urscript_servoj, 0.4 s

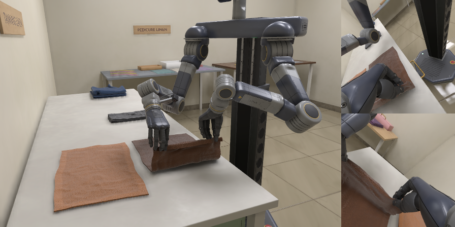R joints 0 37 -20 76 41 -76 -42, 557 17 907, 10 10 -99, 42 90 13, 0, tips 16 40 125, 22 54 127, 6 53 126, -12 47 121, -28 49 109. L joints 46 47 -73 102 79 -100 -66, 363 112 909, 4 10 -99, 43 90 11, 0, tips 16 -38 125, 22 -53 126, 2 -51 125, -12 -47 122, -28 -49 110. Torso joints 600. Base. Camera 1175 675 1301, -68 -67 -28, -70 72 -3
servoj([-0.0049, 0.6543, -0.3538, 1.3315, 0.7170, -1.3265, -0.7414]) # right
rq_move(255) # right
set_thumb([0.016, 0.040, 0.125]) # right
set_index([0.022, 0.054, 0.127]) # right
set_middle([0.006, 0.053, 0.126]) # right
set_ring([-0.012, 0.047, 0.121]) # right
set_little([-0.028, 0.049, 0.109]) # right
servoj([0.8088, 0.8245, -1.2792, 1.7773, 1.3718, -1.7427, -1.1590]) # left
rq_move(255) # left
set_thumb([0.016, -0.038, 0.125]) # left
set_index([0.022, -0.053, 0.126]) # left
set_middle([0.002, -0.051, 0.125]) # left
set_ring([-0.012, -0.047, 0.122]) # left
set_little([-0.028, -0.049, 0.110]) # left
set_torso([0.600])
set_base([0.000, 0.000, 0.0000])

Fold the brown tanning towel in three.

servoj([0.1056, 0.5309, -0.2958, 1.4566, 0.8239, -1.3404, -0.8741]) # right
rq_move(254) # right
set_thumb([0.021, 0.083, 0.099]) # right
set_index([0.018, 0.025, 0.112]) # right
set_middle([0.005, 0.039, 0.119]) # right
servoj([0.6691, 0.8368, -1.3020, 1.8475, 1.2834, -1.7169, -0.9675]) # left
set_thumb([0.021, -0.084, 0.098]) # left
set_index([0.018, -0.026, 0.113]) # left
set_middle([0.005, -0.039, 0.119]) # left
set_little([-0.028, -0.050, 0.109]) # left
set_base([0.000, 0.000, -0.0001])
